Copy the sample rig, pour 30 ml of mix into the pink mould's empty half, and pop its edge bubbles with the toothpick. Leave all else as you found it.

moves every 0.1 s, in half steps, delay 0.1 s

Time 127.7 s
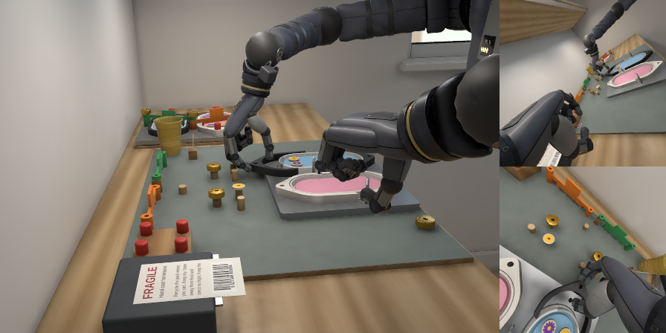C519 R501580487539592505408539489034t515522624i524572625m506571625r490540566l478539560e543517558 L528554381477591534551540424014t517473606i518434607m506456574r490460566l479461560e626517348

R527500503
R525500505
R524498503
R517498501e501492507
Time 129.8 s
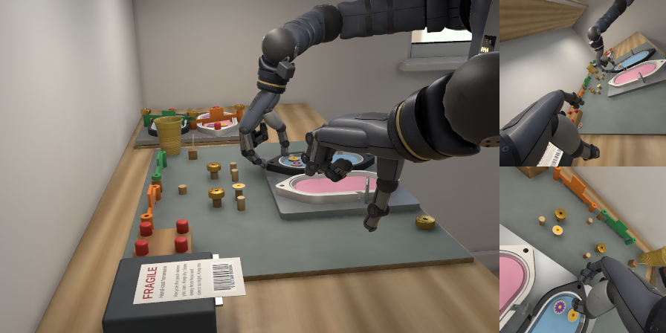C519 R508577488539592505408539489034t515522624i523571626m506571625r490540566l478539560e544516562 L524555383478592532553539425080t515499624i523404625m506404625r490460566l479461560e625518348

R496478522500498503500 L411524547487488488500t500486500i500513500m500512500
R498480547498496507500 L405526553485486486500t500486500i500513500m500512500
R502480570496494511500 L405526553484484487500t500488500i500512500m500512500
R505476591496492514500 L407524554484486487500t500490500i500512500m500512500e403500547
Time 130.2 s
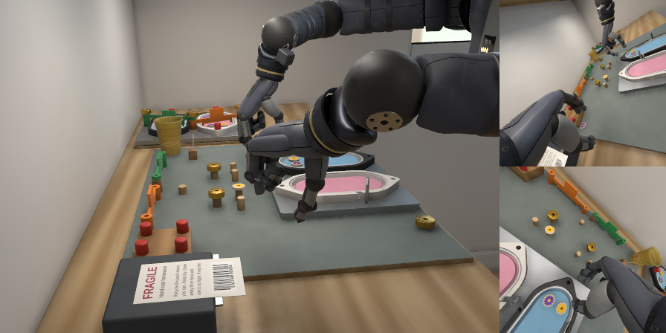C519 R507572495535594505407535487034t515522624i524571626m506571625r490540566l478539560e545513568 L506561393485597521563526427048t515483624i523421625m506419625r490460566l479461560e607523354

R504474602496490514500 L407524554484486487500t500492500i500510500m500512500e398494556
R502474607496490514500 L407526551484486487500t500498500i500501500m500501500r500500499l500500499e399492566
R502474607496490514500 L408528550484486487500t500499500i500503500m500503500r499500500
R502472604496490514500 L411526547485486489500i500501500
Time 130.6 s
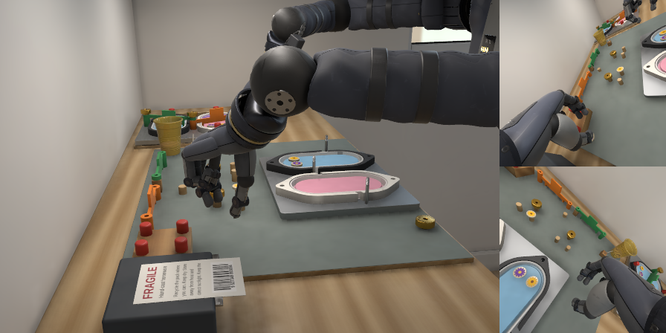C519 R507567516524597504405524480034t515522624i524571626m506571625r490540566l478539560e555511588 L486567404494599509572511432031t515475624i523430625m506429625r490460566l479461559e585523366

R504472605496490514500e576484582 L423522543487488491500t500496499i500504499m500505499r500499498l500500498
R504474605496490514500 L448516529489492494500t500498500i500501500m500501500r501500500l500500501e447490567
R504472605496490514500 L472508514495494497500t500495499i500502500m500502499r500500498l500500499
R505472604497490515500 Lt500499500i500499500m500501500r500500501l500500501
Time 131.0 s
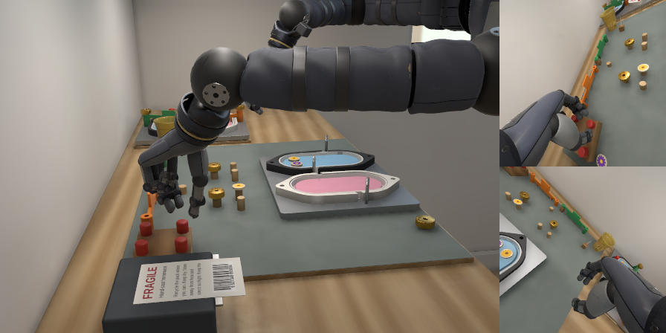C519 R507561539513599503405513472034t515522624i524571626m506571625r490540566l478539560e572508606 L472571411500600500577500437026t515473624i523433625m506432625r490460565l479461559e568521384

R504476602497492515500 Lt500496499i500502499m500503499r500500499l500500499
R502476594496492514500 Lt500502501i500499501m500499501r500500501l500500501
R501480581496492511500 Li500499501r500500501
R502488554 Lt500503501
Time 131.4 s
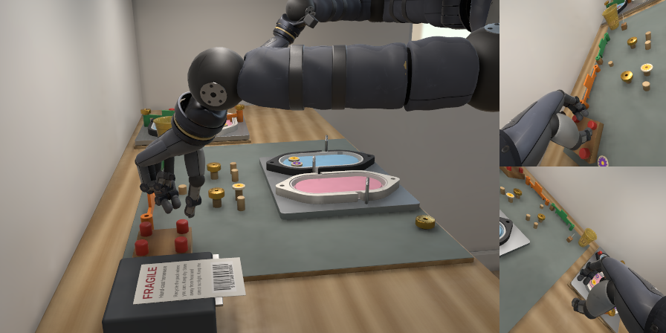C519 R508556560502600501406502466034t515522624i524571626m506571625r490540566l478539560e591507617 L472571411500600500578500438024t515472624i523433625m506434625r490460565l478461559e567521385

R501494526500498503500 L500500500
R499498508
hold
hold
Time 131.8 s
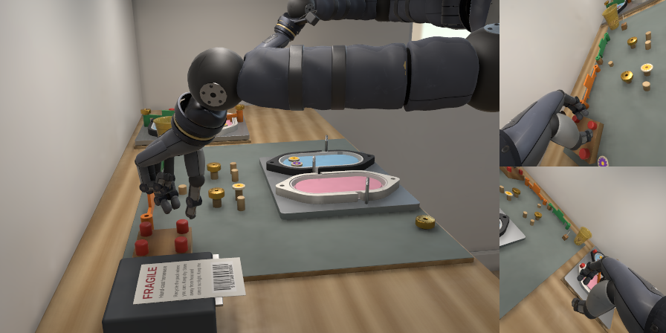C519 R508555566500600500407500464034t515522624i524571626m506571625r490540566l478539560e597507620 L472571411500600500578500438026t515473625i523432626m506432626r490460566l478461559e567521385

L501502502
L500514500
L500528497
L502534499
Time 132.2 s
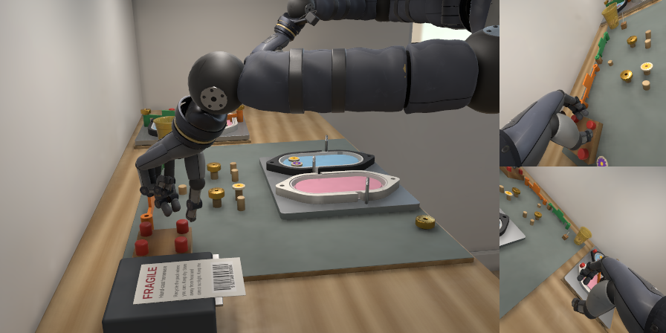C519 R508555566500600500407500464034t515522624i524571626m506571625r490540566l478539560e597507620 L472573411500600500578500438026t515473625i523432626m506432626r490460566l478461559e567521386

L500530500
L500516500
hold
hold
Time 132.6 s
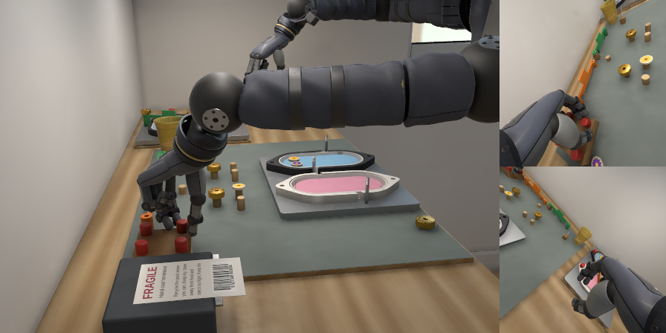C519 R508555566500600500407500464034t515522624i524571626m506571625r490540566l478539560e597507620 L472578411500600500578500438026t515473625i523432626m506433625r490460566l478461559e567524387

Lt500494500i500506500m500505500
hold
Lt500494500i500506500m500506500
Lt500495500i500506500m500499500
Lt500495500i500506500
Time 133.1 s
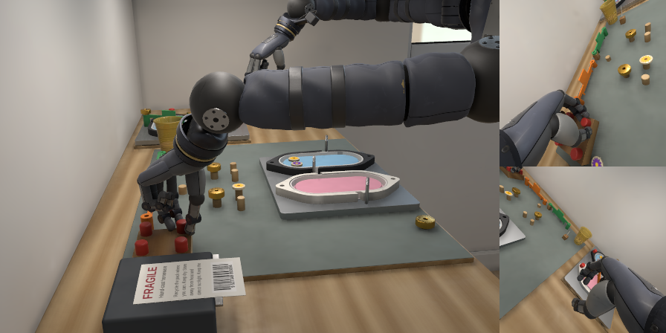C519 R508555566500600500407500464034t515522624i524571626m506571625r490540566l478539560e597507620 L472578411500600500578500437015t515468625i523438626m506437626r490460566l478461559e567524387

Lt500499499i500502499m500502499
Lt501491497i499505498m500507498r500500499l501500499
Lt502483494i498509496m499510497r500500497l501500497
Lt503479492i498512495m499510496
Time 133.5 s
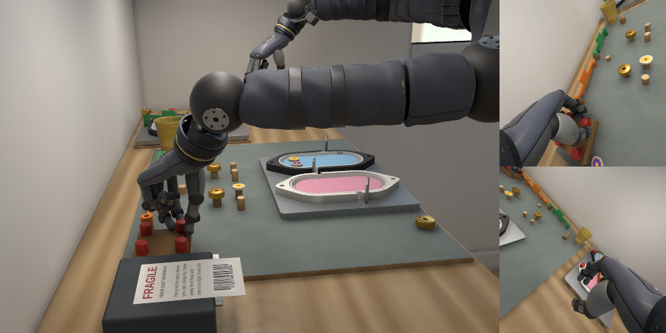C519 R508555566500600500407500464034t515522624i524571626m506571625r490540566l478539560e597507620 L472578411500600500578500437012t515466624i524440626m506439625r490460566l478461559e567524387

Lt502484494i498510496m500507497r500500497l501500497
L500500500t502487495i498508497m500505498r500500497l501500498
Lt502487496i498509497r500500497l501500498
Lr500500497l500500498
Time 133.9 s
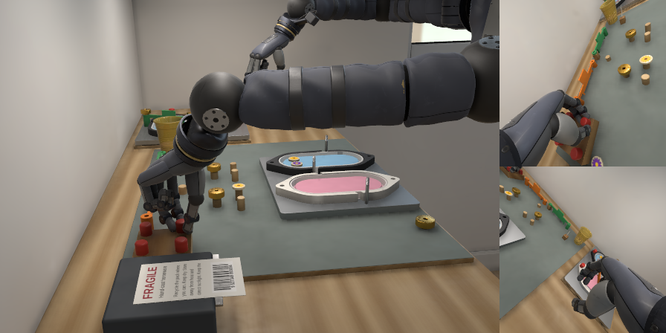C519 R508555566500600500407500464034t515522624i524571626m506571625r490540566l478539560e597507620 L472578411500600500578500438009t515464624i524441625m506441624r490460562l479461556e567524387

Lr500500497l500500498
hold
L500486500r500499498l500499498
L500460500
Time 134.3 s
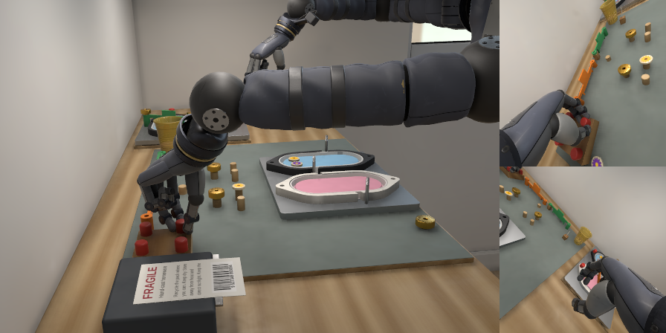C519 R508555566500600500407500464034t515522624i524571626m506571625r490540566l478539560e597507620 L472578411500600500578500438009t515465624i524441625m506441624r491460559l479461553e567524387

L503446503500502500500
L511452509500504500500r499499499l500499499
L520468520500510500500
L530486532500518500500
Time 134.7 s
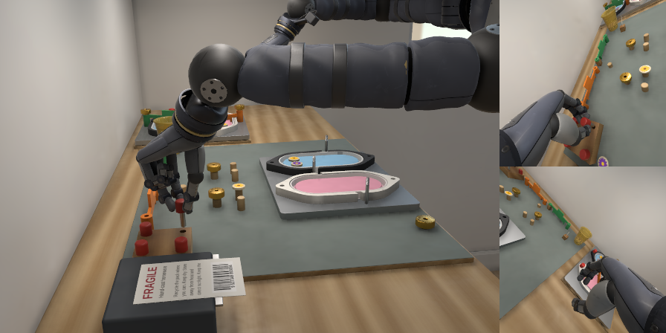C519 R508555566500600500407500464034t515522624i524571626m506571625r490540566l478539560e597507620 L473569412500600500577500436009t515465624i524441625m506441624r490459557l479459552e568520385

L546496550500528500500r500499499l500499499e517498477
L562498565500536500500
L572498578502542499500t502486495i498510497m500506498r500498499
L575498581502544499500t502484494i498511496m500507497
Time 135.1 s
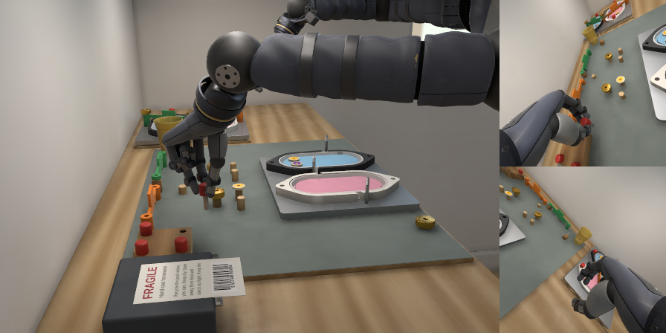C519 R508555566500600500407500464034t515522624i524571626m506571625r490540566l478539560e597507620 L482567422499600500563500423009t515465624i524441625m506441624r490458556l478458551e571520380

L575498581502542499500t502481493i498512496m500508497
L575498581500542500500m500508496
L574500579499542498500e498506504
L571500576502542499500e492502509
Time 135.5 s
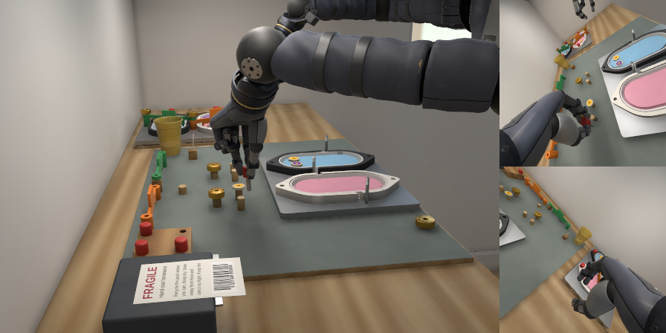C519 R508555566500600500407500464034t515522624i524571626m506571625r490540566l478539560e597507620 L498567440499600500536500407008t515464624i525441626m506441625r490457556l478458550e573523378

L556498562502534499500
L536500538502520499500
L519500518502510499500t503484494i497510496m500507497
Lt503487496i497509497m500505498
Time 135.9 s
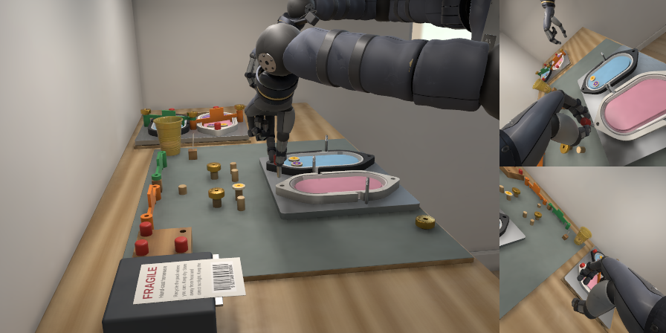C519 R508555566500600500407500464034t515522624i524571626m506571625r490540566l478539560e597507620 L510567453500600500512500401008t515464624i525441626m506441625r490457556l478458550e572523380

hold
hold
hold
hold
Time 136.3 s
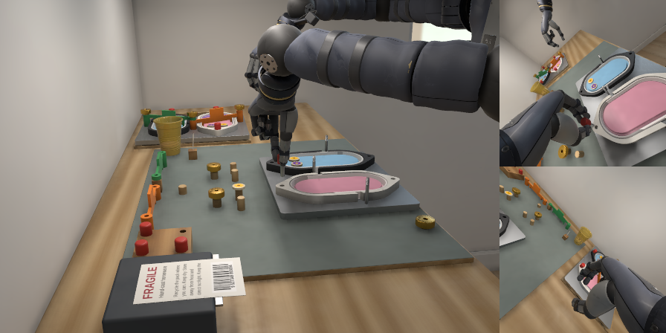C519 R508555566500600500407500464034t515522624i524571626m506571625r490540566l478539560e597507620 L511567453500600500511500401009t515465624i524441626m506441625r490457556l478458550e572524380

L499514498501500502500
L500524497
L500520497501500502500
hold
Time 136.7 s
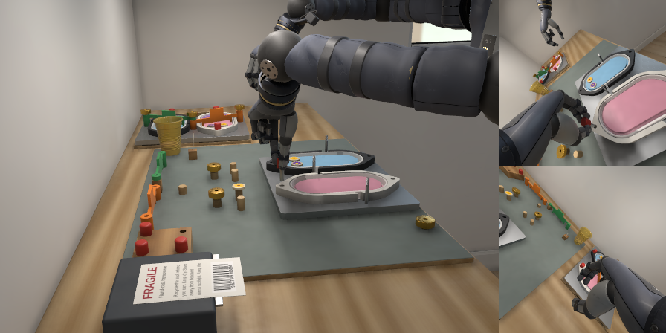C519 R508555566500600500407500464034t515522624i524571626m506571625r490540566l478539560e597507620 L511569453499600501511501401009t515465624i524441626m506441625r490457556l478458550e572525380

hold
hold
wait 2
L502504499
L502508499
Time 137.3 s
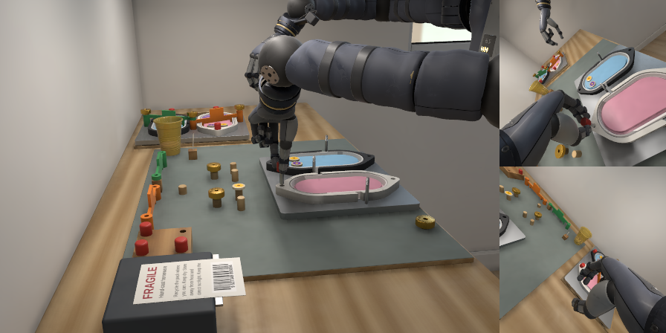C519 R508555566500600500407500464034t515522624i524571626m506571625r490540566l478539560e597507620 L511570453499600501511501401009t515465624i524441626m506441625r490457556l478458550e573526379

L500512500
L500512500
L502512499
L502510499
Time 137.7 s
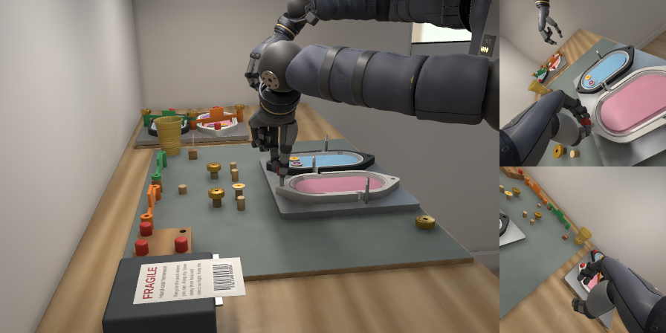C519 R508555566500600500407500464034t515522624i524571626m506571625r490540566l478539560e597507620 L511572453499600501511502401009t515465624i524441626m506441625r490457556l478458550e573527380

L502510499
L500512500
L500512500
L500510500
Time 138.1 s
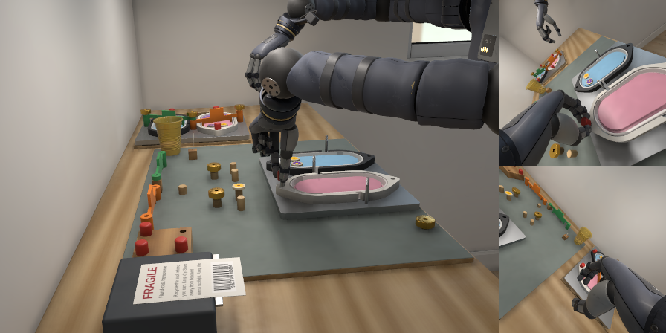C519 R508555566500600500407500464034t515522624i524571626m506571625r490540566l478539560e597507620 L511575453499600501511501401009t515465624i524441626m506441625r490457556l478458550e573528380

L500510500
L500510500
L500508500
hold
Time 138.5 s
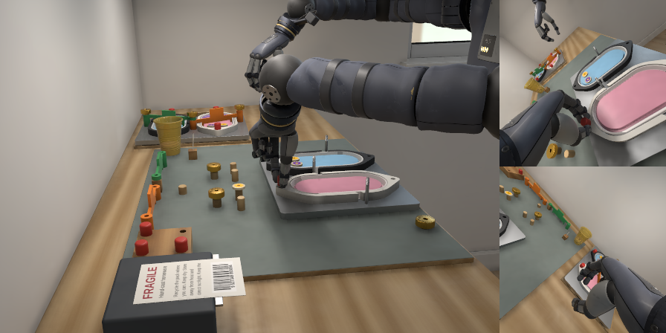C519 R508555566500600500407500464034t515522624i524571626m506571625r490540566l478539560e597507620 L511577453499600501511501401009t515465624i524441626m506441625r490457556l478458550e573529380

Lt501486495i498511496
Lt501487496i498510496
Lt501489496i498508497m500504498
Lt501496499i499503499m500502499
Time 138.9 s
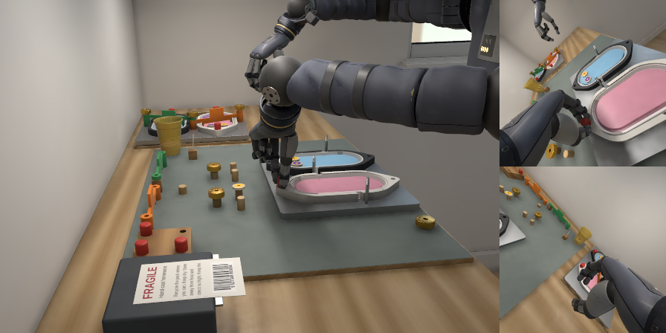C519 R508555566500600500407500464034t515522624i524571626m506571625r490540566l478539560e597507620 L511577453499600501511501401009t515465624i524441626m506441625r490457556l478458550e573529380

L500500500t500501500i500499500m500499500
Lt500502500i500498500m500498500
Lt500503500i500497500m500497500
Lt500504500i500496500m500496500
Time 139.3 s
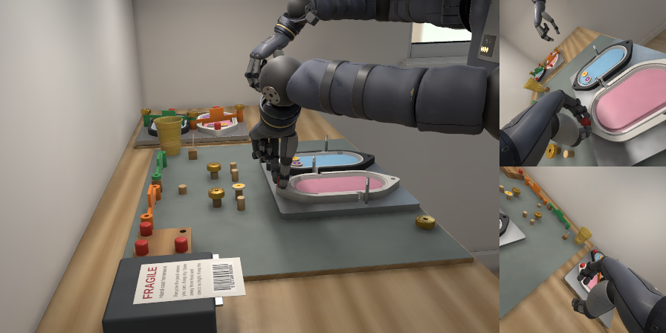C519 R508555566500600500407500464034t515522624i524571626m506571625r490540566l478539560e597507620 L511577453499600501511501401012t515466624i524439626m506439625r490457556l478458550e573529380

L500498500t500505500i500496500m500495500r500501502l500501501
Lt500505500m500498500r500502506l501502505
Lm500499500r500502504l500502504
Lt500501501r500503504l501501506
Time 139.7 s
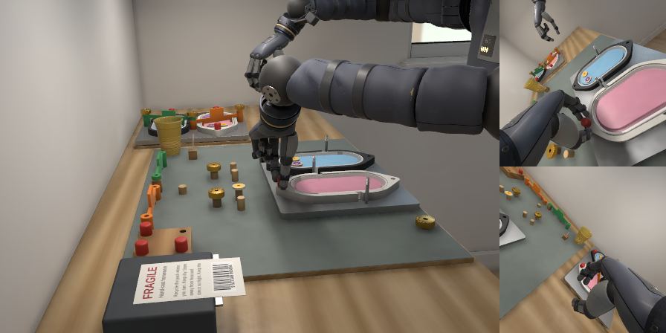C519 R508555566500600500407500464034t515522624i524571626m506571625r490540566l478539560e597507620 L511577453499600501511501401022t515471624i524435626m506435625r490458558l478459552e573529380

Lr500502504
L502498499t500499500l501501504
L499478496l500500502
L494458490t500501500i500498500m500498501r500500502l500500501
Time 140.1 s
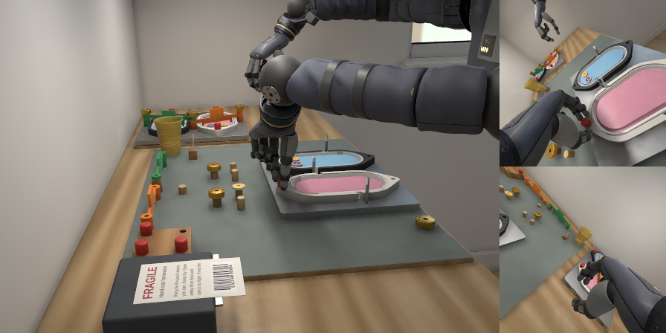C519 R508555566500600500407500464034t515522624i524571626m506571625r490540566l478539560e597507620 L511577453499600501511501401023t515472625i524434626m506435625r490461564l479461558e573529380

L481462472500490500500t500502500r500499501
L465480451500478500500r500499501e507480483
L453494430500470500500m500499500r500499501
L446498420499466498500
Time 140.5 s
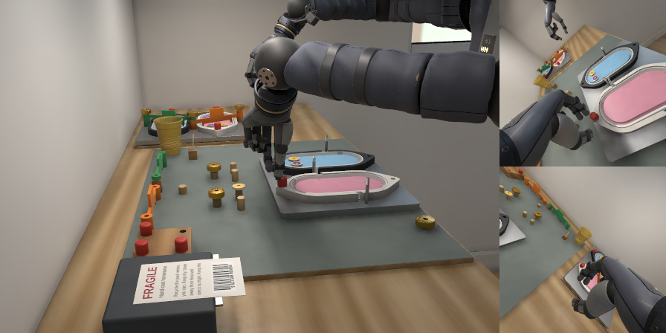C519 R508555566500600500407500464034t515522624i524571626m506571625r490540566l478539560e597507620 L507570447499600501518501402026t515473625i524432626m506433626r490460565l479461559e574525378

L444498414499464498500
L441498413500464500500
L441500413500466500500
L442502415500466500500
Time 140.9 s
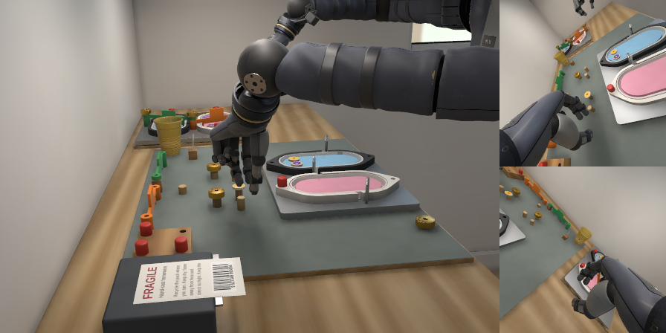C519 R508555566500600500407500464034t515522624i524571626m506571625r490540566l478539560e597507620 L495570429500600501543501410026t515474624i524432626m506433625r490460566l479461559e575524375

L442500415498464501500e487486506
L442500415497464500500
L446498420497468500500
L453502430500472500500
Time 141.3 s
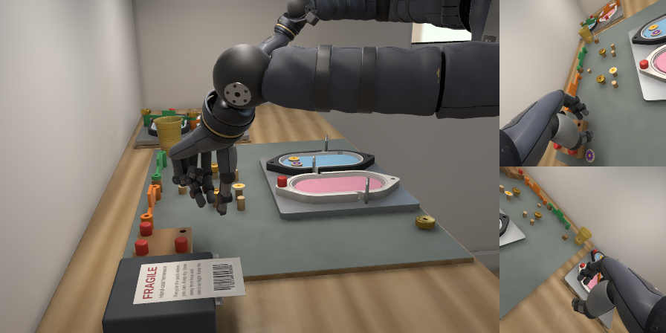C519 R508555566500600500407500464034t515522624i524571626m506571625r490540566l478539560e597507620 L482570410500600501565500424026t515474624i524432626m506433625r490460566l479461559e573522377

L463504448500478500500
L476508463498484501500
L489506481
hold
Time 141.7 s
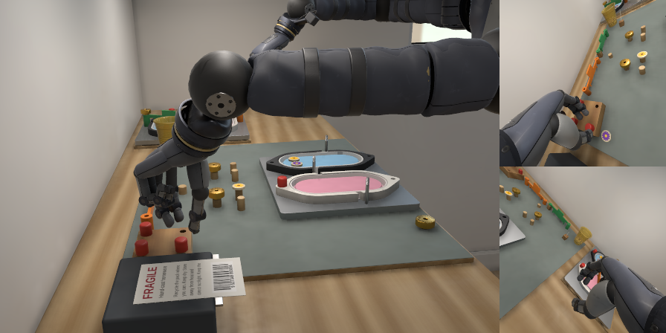C519 R508555566500600500407500464034t515522624i524571626m506571625r490540566l478539560e597507620 L474571398500600501577500436026t515474624i524432626m506433625r490460566l479461559e569521382

hold
L500500500
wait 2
L500514500
L500530500
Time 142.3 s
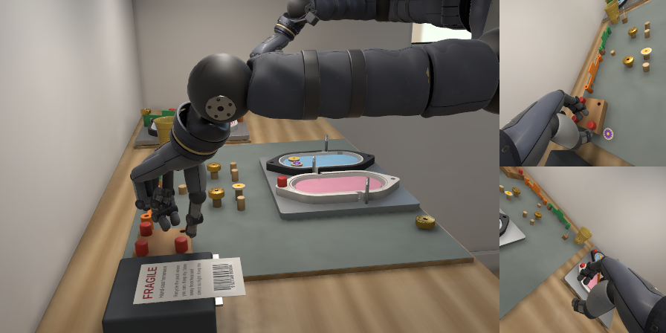C519 R508555566500600500407500464034t515522624i524571626m506571625r490540566l478539560e597507620 L474571397500600500578500437026t515474624i524432626m506433625r490460566l479461559e569521382

L500534500
L499528498500498500500
L500516500
L500506500
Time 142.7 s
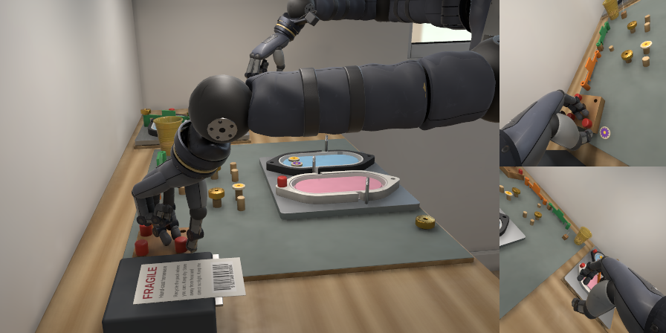C519 R508555566500600500407500464034t515522624i524571626m506571625r490540566l478539560e597507620 L473578397500600500578500437026t515474624i524432626m506433625r490460566l479461559e569524384

hold
Lt500495500i500505500m500504500
Li500506500m500505500
Lt500495500i500506500m500505500
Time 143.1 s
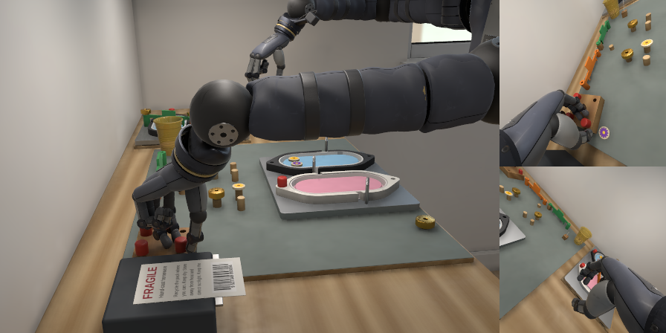C519 R508555566500600500407500464034t515522624i524571626m506571625r490540566l478539560e597507620 L473578397500600500578500438022t515471625i524434626m506435626r490460566l479461559e569524384

L502502499t500495500i499507500m500505500
Lt500495500i499507500m500505500
Lt500495500i500507499m500505500
Lt500498499i500504499m500501499
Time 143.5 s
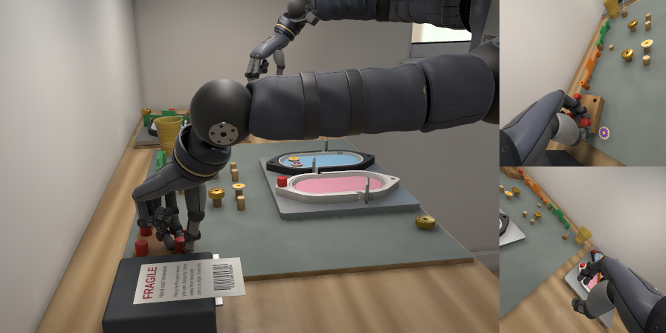C519 R508555566500600500407500464034t515522624i524571626m506571625r490540566l478539560e597507620 L473578397500600500578501437012t515467625i524440627m506440626r490460566l479461559e569524384

Lt501490497i499506498m500504498r500500499l500500499
Lt502482493i498509496m500507496r500500497l500500497
Lt503477491i497511495m499510495l501500497
Lt503479492r500500497
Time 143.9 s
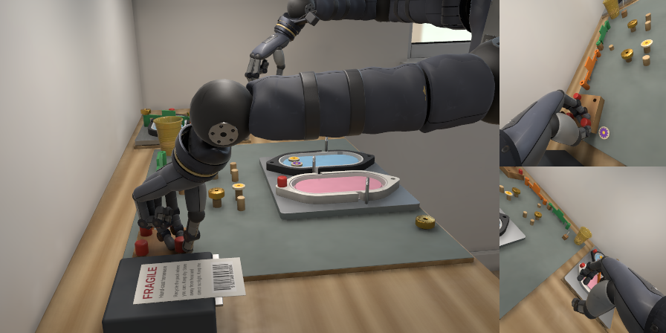C519 R508555566500600500407500464034t515522624i524571626m506571625r490540566l478539560e597507620 L473578397500600500578500437009t515465624i524442626m506441625r490460564l478461557e569524384

Li497512495m499510495r500500497l501499498
Li498513496m500510496l500500498
Lr500500497l500500498
Ll500500498
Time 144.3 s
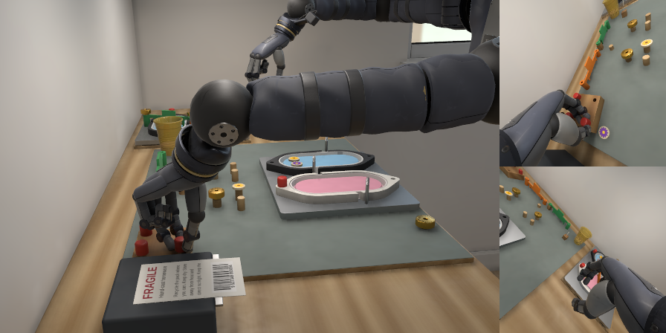C519 R508555566500600500407500464034t515522624i524571626m506571625r490540566l478539560e597507620 L473578397500600500578500438008t515465624i524442626m506442625r490460561l479460555e569524384

L500496500r500499497l500499498
L500470500
L500440500
L505420503r499499498l500499499e509460479
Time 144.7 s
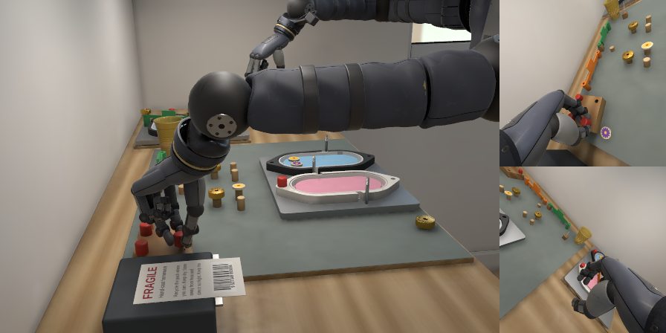C519 R508555566500600500407500464034t515522624i524571626m506571625r490540566l478539560e597507620 L473574397500600500578500438008t515465624i525442626m506442625r490459558l479459552e569523384

L512420508500502500500e512462477
L531444521500512500500e518476469
L550470533502522499500r500498499l500500499
L570488548502532499500
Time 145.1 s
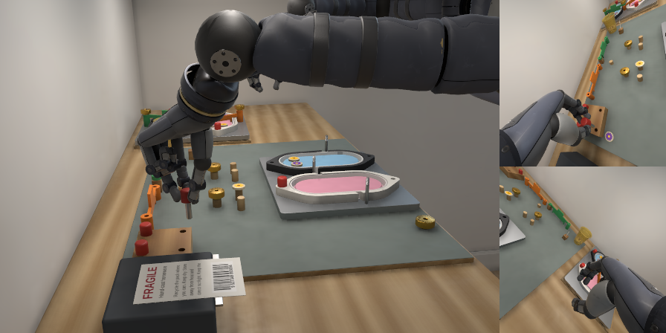C519 R508555566500600500407500464034t515522624i524571626m506571625r490540566l478539560e597507620 L478560400500600500574500433008t515465624i525442626m506442625r490458556l478458551e572516378

L584498557500536500500
L590500562500538500500
L592500563502538499500e538508467
L592500563502540499500e530502474
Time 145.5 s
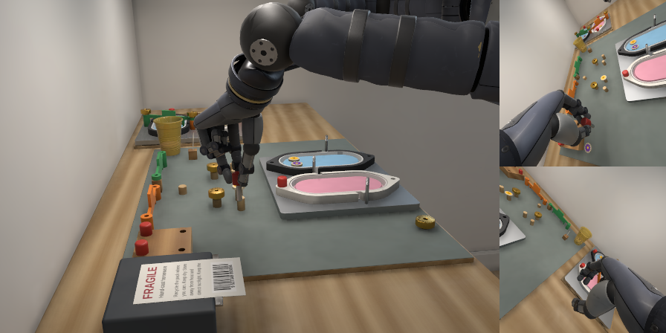C519 R508555566500600500407500464034t515522624i524571626m506571625r490540566l478539560e597507620 L496559413499600500554500416008t515465624i525442626m506442625r490457556l478459551e581518369

L592500563502540499500
L592500563502538499500
L592500563502538499500
L592502563500540497500i496513495
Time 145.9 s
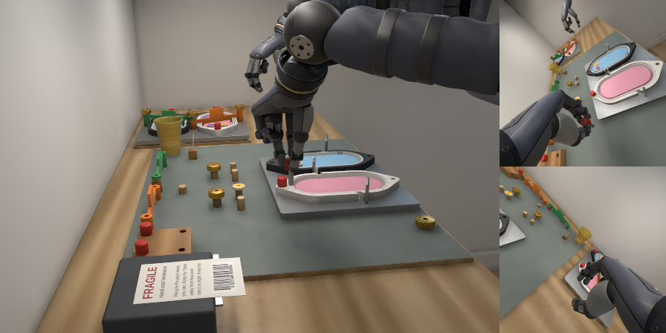C519 R508555566500600500407500464034t515522624i524571626m506571625r490540566l478539560e597507620 L516559426499600500528500404008t515465624i525442626m506442625r490457556l478459551e587519364

L590500565500540497500e506498495
L589500563502538499500
L590500562502538499500
L592500563502538499500
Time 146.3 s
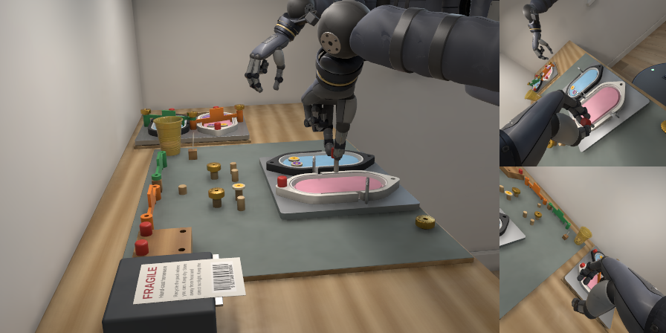C519 R508555566500600500407500464034t515522624i524571626m506571625r490540566l478539560e597508620 L538559441500600500496500400008t515465624i524442626m506442625r490457556l478459551e589520362

L589498563500538500500
L588498562500538500500
L582502558502536499500
L567510547502528499500e480506517
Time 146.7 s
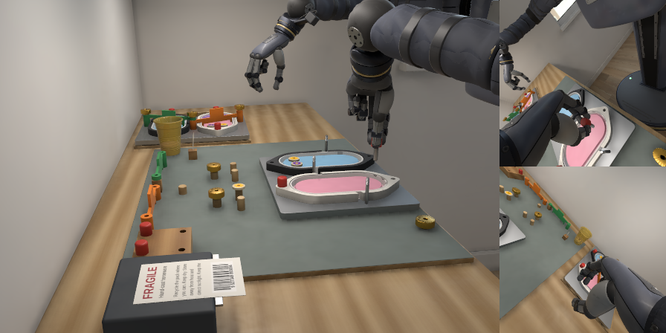C519 R508555566500600500407500464034t515522624i524571626m506571625r490540566l478539560e597508620 L555559453499600500471500404008t515465624i524442626m506442625r490457556l478459551e587522364

L549518532502520499500
L526530517
L509538508499504498500
L501526502
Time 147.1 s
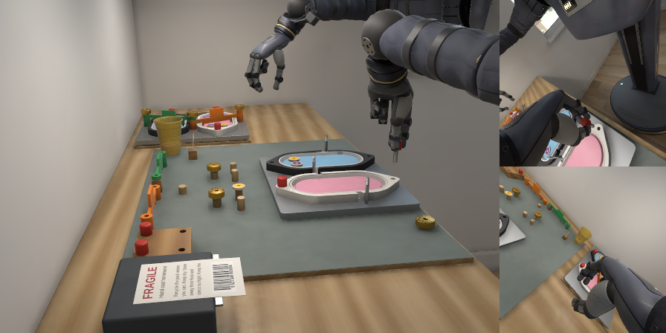C519 R508555566500600500407500464034t515522624i524571626m506571625r490540566l478539560e597508620 L564564459500600500460500408008t515465624i524442626m506442625r490457556l478459551e584524367

L499510498
hold
hold
hold
L497514497505500496500
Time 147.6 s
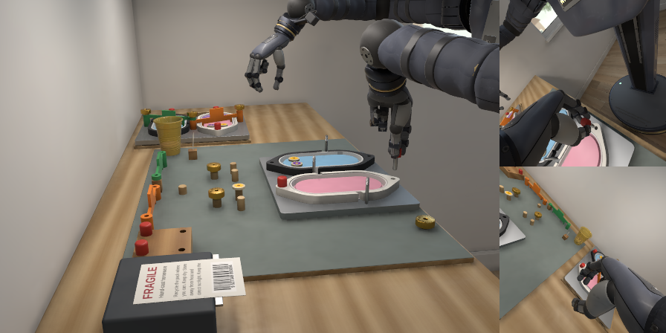C519 R508555566500600500407500464034t515522624i524571626m506571625r490540566l478539560e597508620 L564567459500600500459500409008t515465624i524442626m506442625r490457556l478459551e584526368

L496524495508500493500
L497520497
hold
L500500500
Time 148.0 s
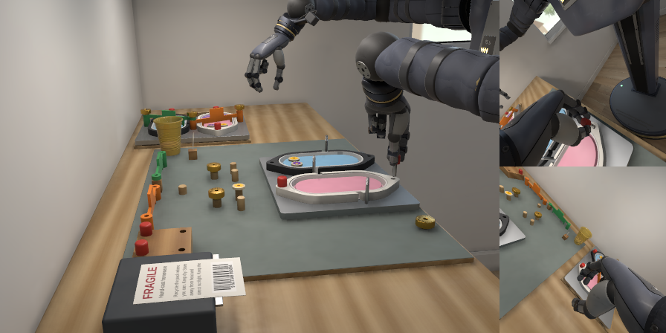C519 R508555566500600500407500464034t515522624i524571626m506571625r490540566l478539560e597508620 L563570458503600503459504409008t515465624i524442626m506442625r490457556l478459551e586528367

hold
hold
hold
L500502500
L500506500
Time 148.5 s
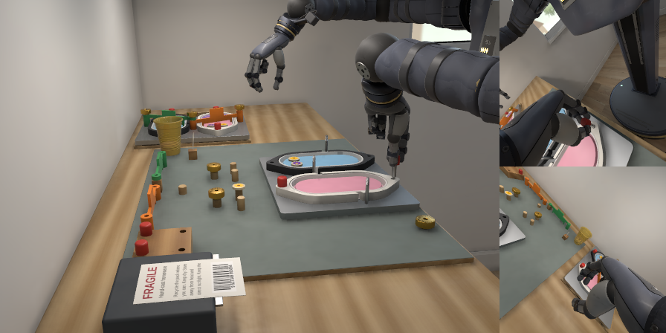C519 R508555566500600500407500464034t515522624i524571626m506571625r490540566l478539560e597508620 L563570458503600503459504409008t515465624i524442626m506442625r490457556l478459551e586528367

L501510502
L501512502
L501512502
L501510502i497514494m500509496
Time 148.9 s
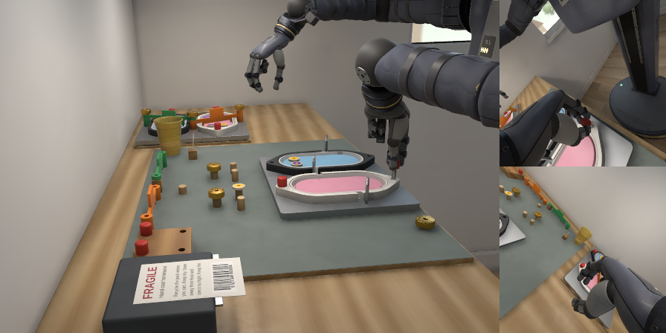C519 R508555566500600500407500464034t515522624i524571626m506571625r490540566l478539560e597508620 L563572459503600503459504409008t515465624i524442626m506442625r490457556l478459551e586529367

L501510502
L501512502
L500512500
L500512500
